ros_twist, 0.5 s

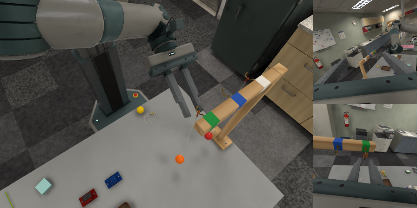R 644 -21 1299, 89 -21 -40, -22 -97 2, 26. L 423 439 1534, 61 -79 -7, -79 -60 -13, 128. Camera 763 -239 1729, -39 31 -87, 62 78 0

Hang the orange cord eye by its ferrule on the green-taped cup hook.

right_twist: {linear: {x: -0.164, y: 0.007, z: 0.031}, angular: {x: 0.09, y: 0.41, z: -0.02}}
right_gripper: {position: 0.066}
left_twist: {linear: {x: 0.000, y: 0.000, z: 0.000}, angular: {x: 0.00, y: 0.00, z: 0.00}}
left_gripper: {position: 0.128}
